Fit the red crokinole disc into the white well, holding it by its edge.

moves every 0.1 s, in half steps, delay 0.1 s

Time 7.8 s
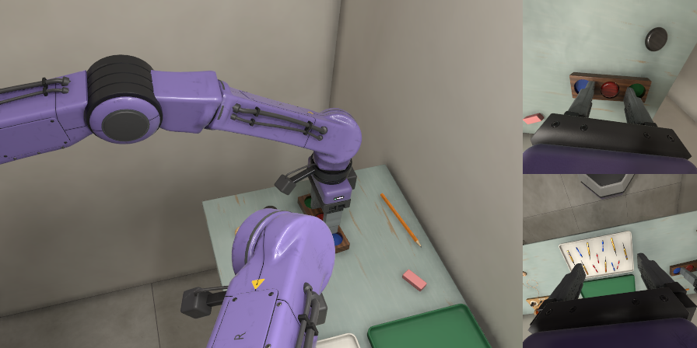C548 R500653317500600500474500596094e476580238 L523695402500600500473500596054e450605380

L500422500
L498404499
L498398499
L498408499
L500430500
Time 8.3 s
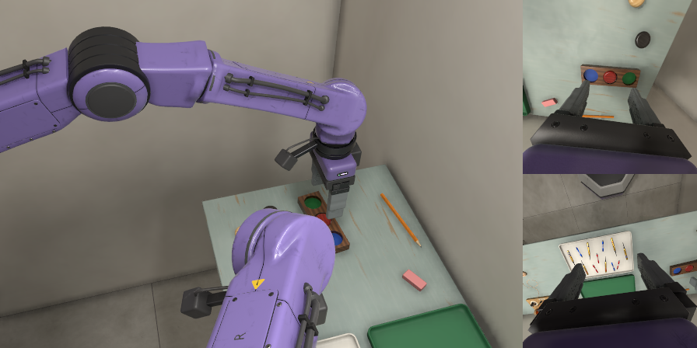C548 R500652317500600500474500596094e476580238 L523678402500600500474500596070e448594379

L500454500
hold
hold
hold
hold
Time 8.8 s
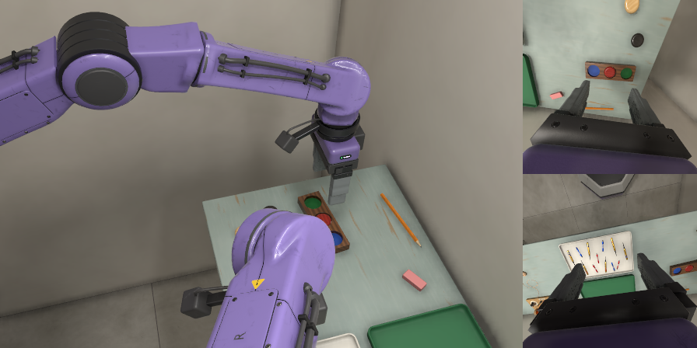C548 R500652317500600500474500596094e476580238 L523671402500600500474500596070e446589379

hold
hold
hold
hold
hold
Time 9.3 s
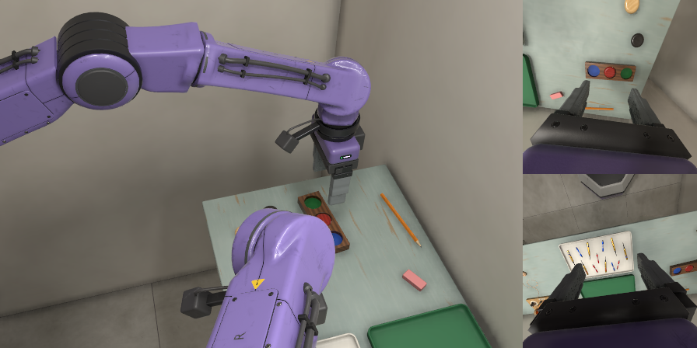C548 R500652317500600500474500596094e476580238 L523671402500600500474500596070e446590379

hold
